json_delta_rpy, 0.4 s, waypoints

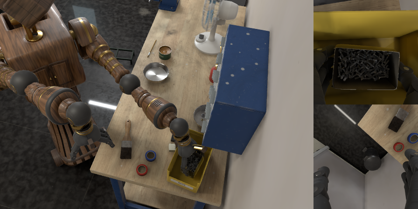R 680 12 295, 0 0 -100, 0 100 0, 126, tips 0 -75 145, 23 74 147, 0 74 147, -23 74 147. L 845 390 70, 37 16 -91, 48 -87 5, 102, tips 0 58 146, 23 -58 147, 0 -62 147, -23 -63 147. Camera 1220 -35 1253, -50 31 -81, 50 86 1

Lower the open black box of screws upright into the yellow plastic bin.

{"right": {"position": {"x": -0.3, "y": -0.4, "z": 0.2}, "rotation": {"roll": 0.0, "pitch": -0.1, "yaw": 0.0}}, "left": {"position": {"x": -5.4, "y": 20.5, "z": -15.0}, "rotation": {"roll": -0.2, "pitch": 0.0, "yaw": 0.1}, "grip": 0.70, "thumb": {"thumb_x": 0.0, "thumb_y": -22.7, "thumb_z": -0.2}, "index": {"index_x": 0.0, "index_y": 12.3, "index_z": 1.0}, "middle": {"middle_x": 0.0, "middle_y": 11.4, "middle_z": 2.1}, "ring": {"ring_x": 0.0, "ring_y": 10.9, "ring_z": 1.5}}}
